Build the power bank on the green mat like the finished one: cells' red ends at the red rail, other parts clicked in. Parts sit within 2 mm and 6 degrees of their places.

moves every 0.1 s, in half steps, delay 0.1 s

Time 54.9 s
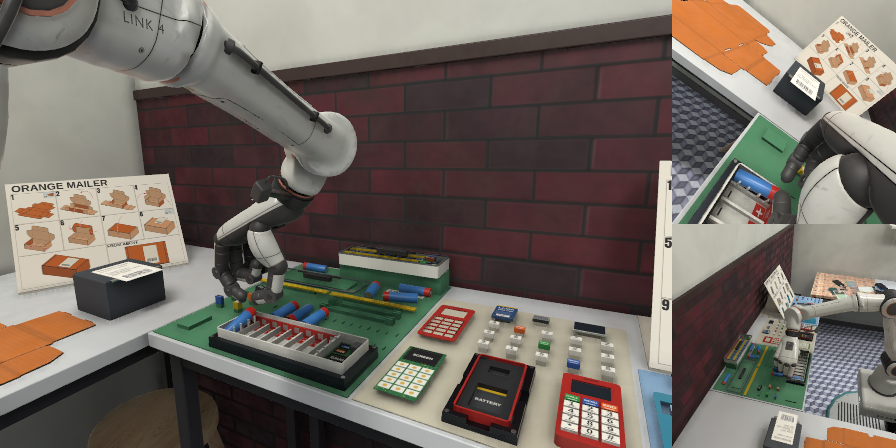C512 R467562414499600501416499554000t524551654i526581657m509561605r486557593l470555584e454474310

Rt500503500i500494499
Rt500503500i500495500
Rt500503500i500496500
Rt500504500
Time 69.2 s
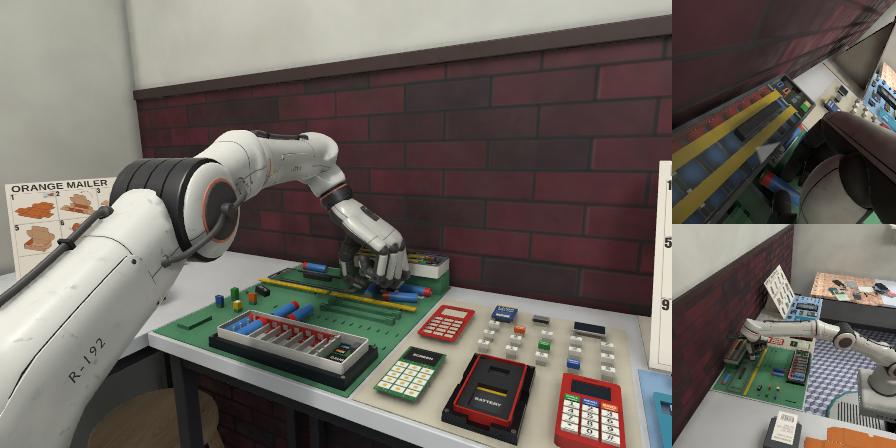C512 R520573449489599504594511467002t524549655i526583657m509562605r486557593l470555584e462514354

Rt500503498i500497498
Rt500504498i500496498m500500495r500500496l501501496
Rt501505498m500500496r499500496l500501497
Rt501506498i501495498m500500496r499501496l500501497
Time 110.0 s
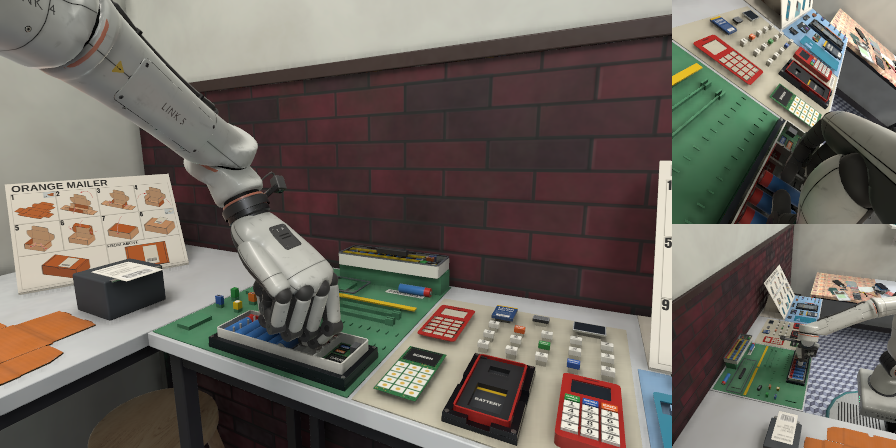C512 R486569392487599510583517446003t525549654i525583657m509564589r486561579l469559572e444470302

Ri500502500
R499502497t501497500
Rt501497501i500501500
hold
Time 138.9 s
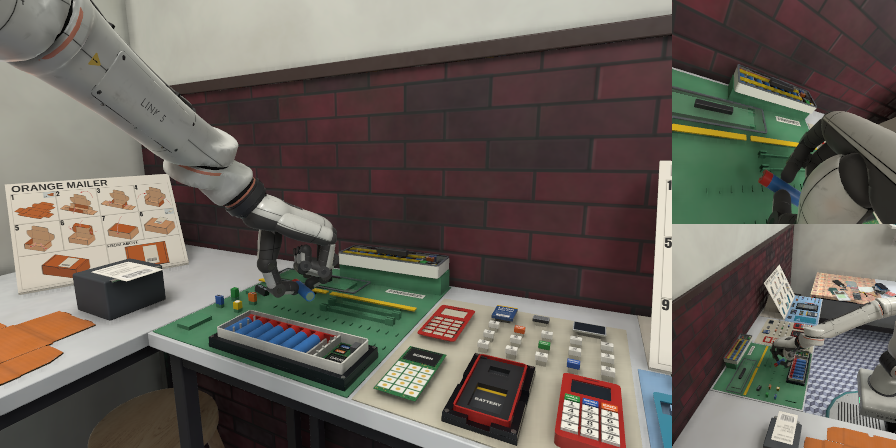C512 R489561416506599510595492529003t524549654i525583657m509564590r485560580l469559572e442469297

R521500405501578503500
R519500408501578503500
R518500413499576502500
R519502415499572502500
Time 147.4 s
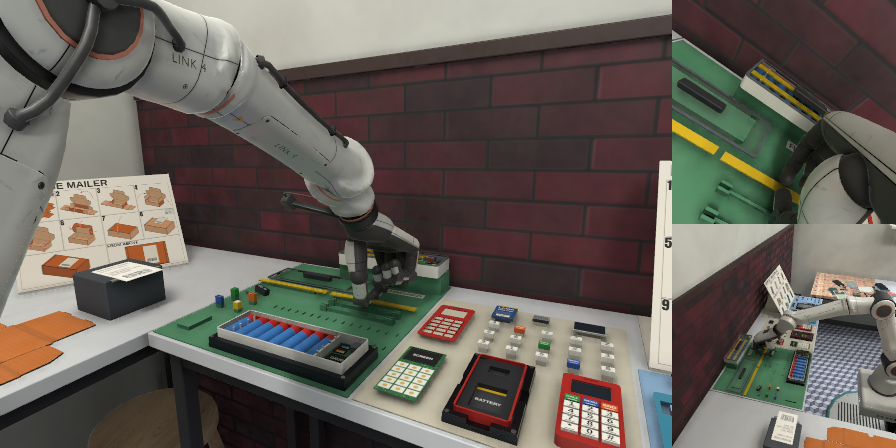C512 R520573435500600501559499581000t524552655i526580657m509562600r486557589l470556580e459478317

Rm500500496r500500496
Rt501504498i501496498m500500496r500501496l500501497
R499492497m500500496r500501497l500501497
R498476496
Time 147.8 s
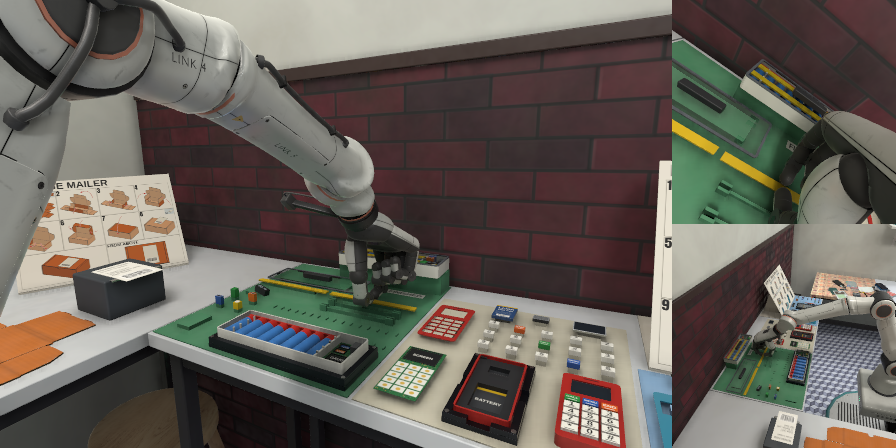C512 R519572435500600501559500581000t524552655i526580657m509562594r486557584l470558576e459478317

R488462488503500499500m500501497r499502498l500501498
R468456468
R448464447503500499500
R430480431503500499500r500501499
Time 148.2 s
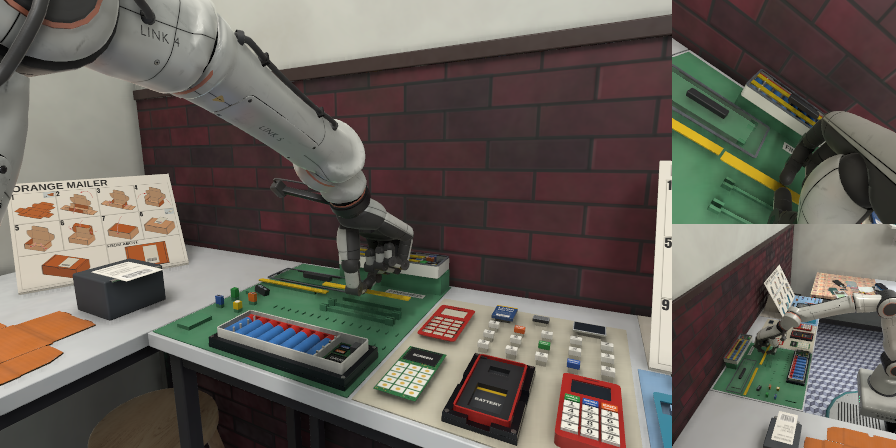C512 R513564429501600503559497581000t524552655i526580657m509563592r486559582l469559574e453473308

R419494422503500499500
R416498418503502499500
R416498418503502499500
R417500421501500498500
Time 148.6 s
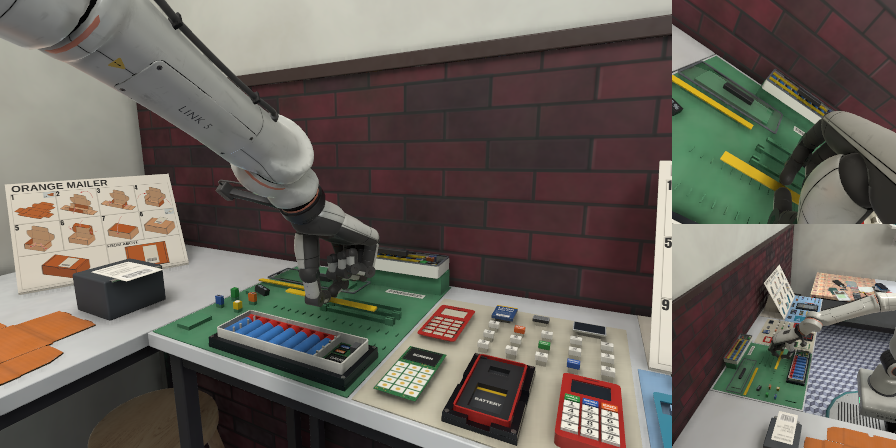C512 R496563412502600507560493580000t524552655i526580657m509563592r486560582l469559574e443468288

R428500430500500500500
R449500450
R469502469499500502500
R487502487
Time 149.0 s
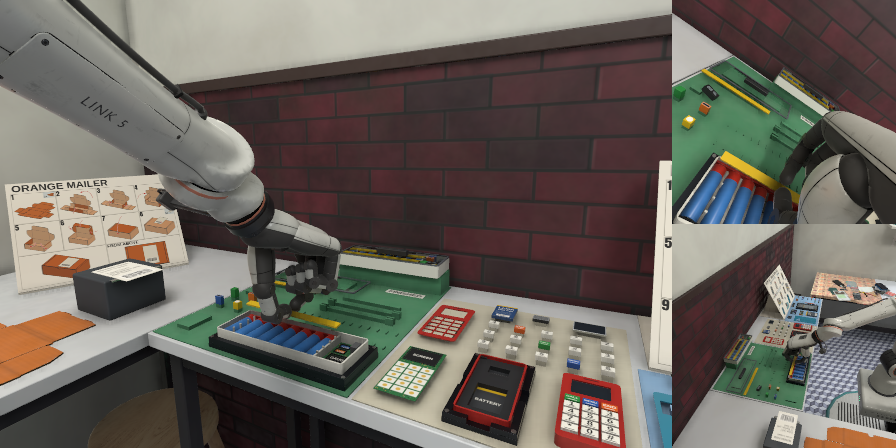C512 R484564401504600509560491580000t524552655i526580657m509563592r486560582l469559574e437467274

R497500498
hold
hold
R501502498497498501500
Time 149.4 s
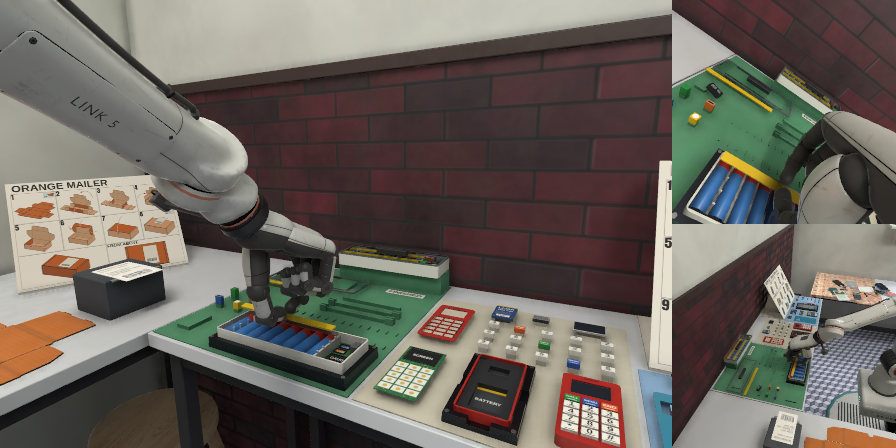C512 R483564401503600508560492580000t524552655i526580657m509563592r486560582l469559574e437467274

R500506496496496502500
R500512496
R501516498500498500500i500497499
R500512500t500501500i500499500
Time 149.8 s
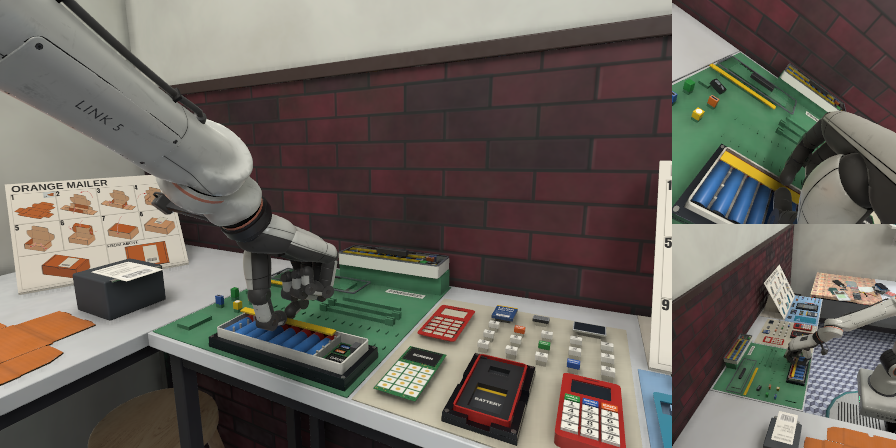C512 R483566400502600506558494581000t524552655i526580657m509563592r486560582l469559574e438467275

Rt500499500i500501500
Rt500498500
Rt500497500i500502500
Rt500497500i499504500m500499506r500499503l501498503
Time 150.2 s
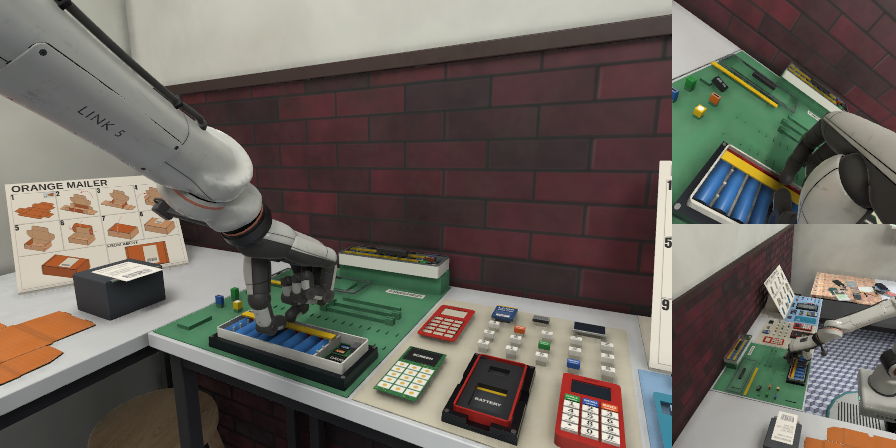C512 R483567400502600506558494581000t524551655i526581657m509563592r486560582l469559574e438467275

Rm500500508r500499505l501497505
Rm500500505r500499505l501497505
R501498498m500500503l500499506
R501492498m500500503r500500503l500500505
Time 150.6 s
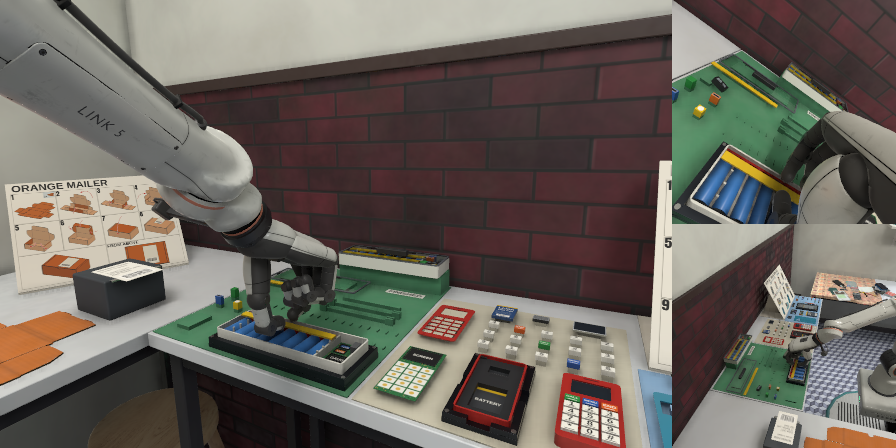C512 R483567400502600506558494581003t524549655i525585657m509562599r486558588l470555580e438467275

R501488498m500500503r500500503
R497490493493498503500m500500503r500500503l501500502
R492494486486494508500m500500503r500500503
R491500485484494511500m500500503
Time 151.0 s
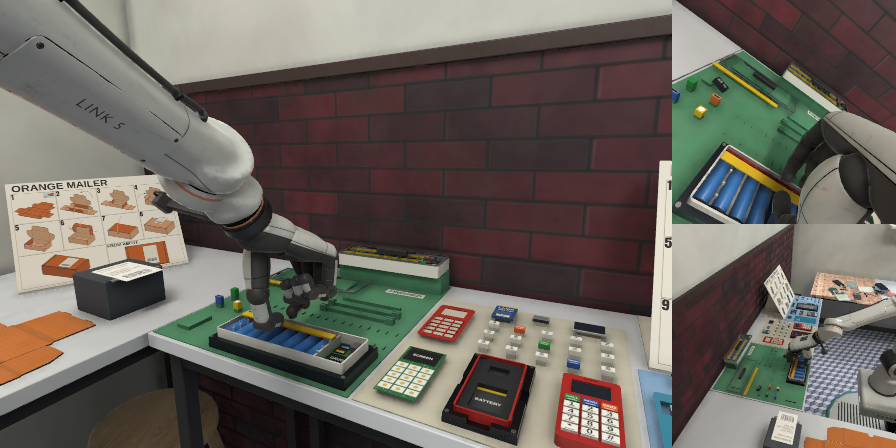C512 R483565399501600503557497582003t524549655i525585657m509562602r486558591l470555584e438467275

R490504487485494509500m500500503r500499502
R494508491
R496508495
R497506493499500502500
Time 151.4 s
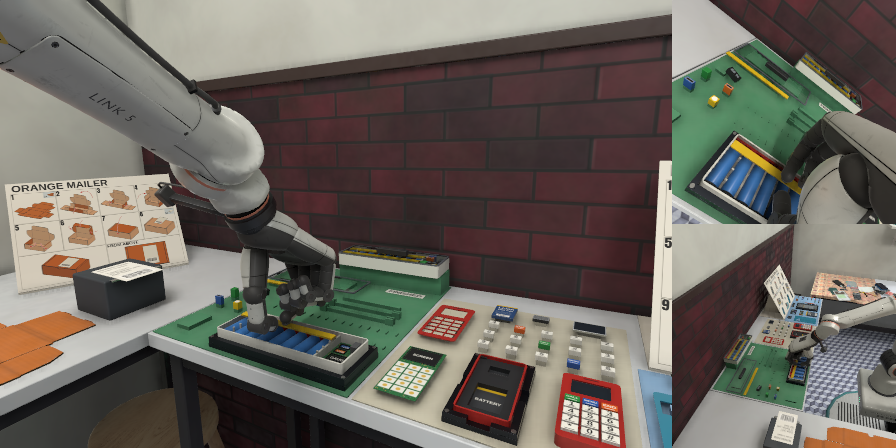C512 R480567397496600495554507584003t524549655i525585657m509561605r486557593l470555584e438467277

R496504491
R495504490
R496504491
R497504493i500499500
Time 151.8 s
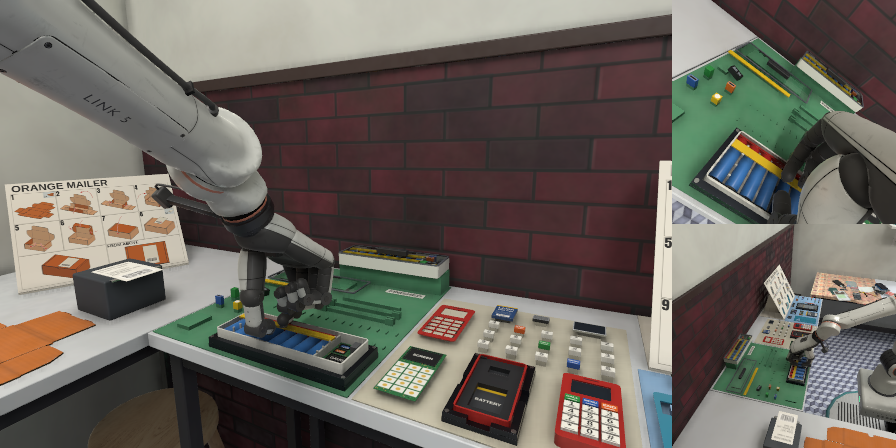C512 R480567395495600495554507584003t524549655i525585657m509561605r486557593l470555584e438467276

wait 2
R499504497
hold
R502504501
R503506502
R502512501
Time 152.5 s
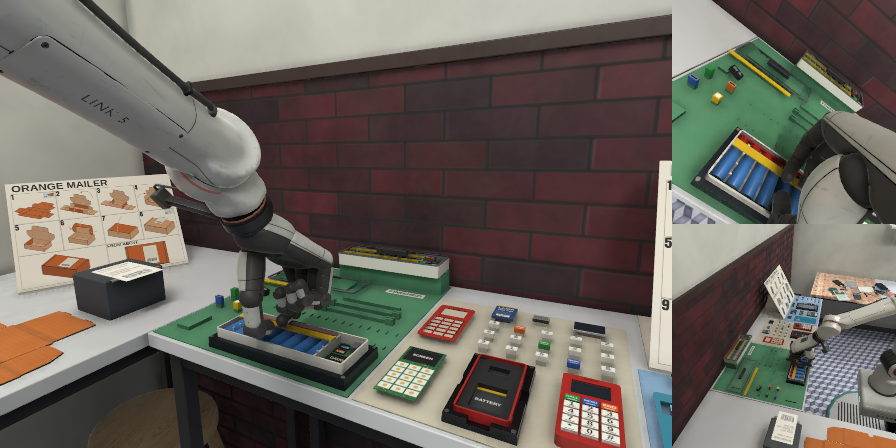C512 R480567395495600495554507584002t524549655i526583656m509561605r486557593l470555584e438467276

R500518500
R499526497i499503502
R499536494i499504504
R497540493
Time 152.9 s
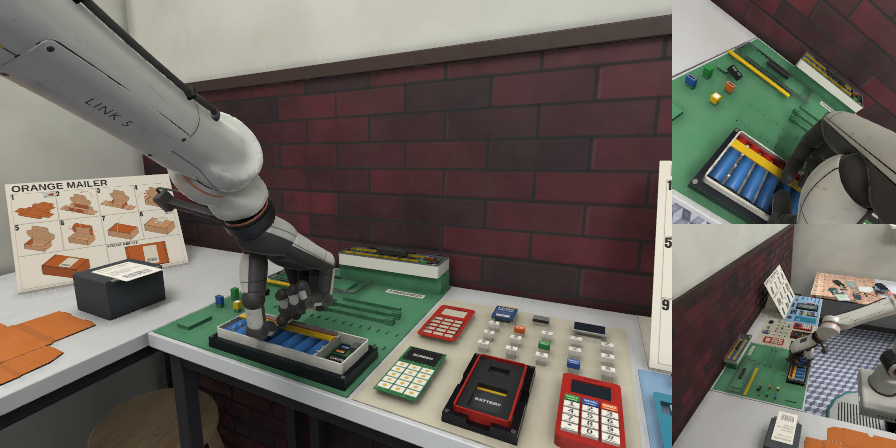C512 R480568396496600496554506584001t524549655i526580652m509561605r486557593l470555584e438467277

R496542491i498507507
Ri498509508
R494536491i497510509
R498516496i497511510
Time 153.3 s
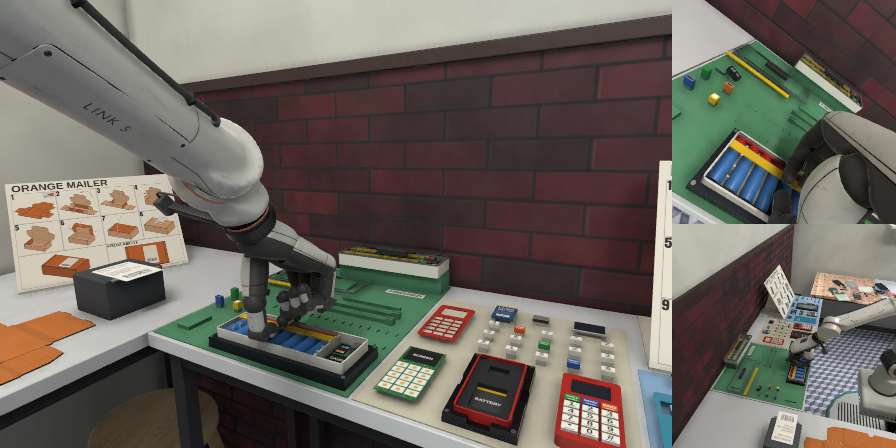C512 R481569396496600498554504584000t524549654i527579651m509561605r486557593l470555584e438467277

R499494502i497512511
R502484504i497513510
R502480504i498512507
R501480498i498507503
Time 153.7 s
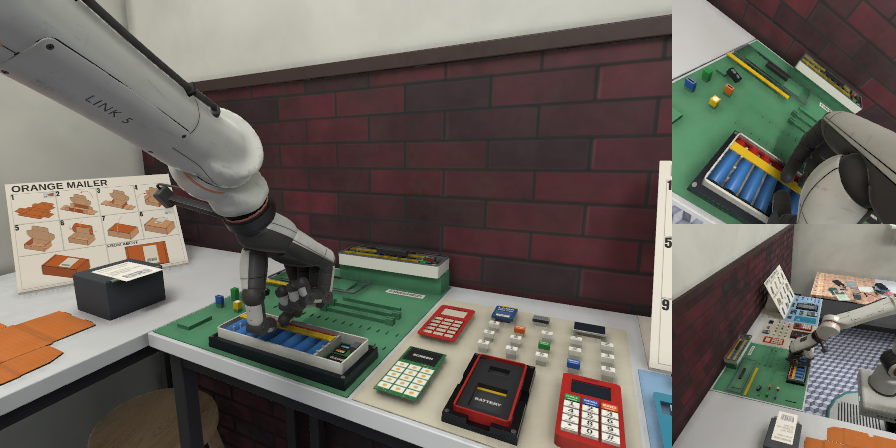C512 R480565397495600495554507584005t524549655i524589661m509562605r486557593l470555584e438467277

R498480496i500501499
R498486496i501493495
Ri502492495
Ri501494496
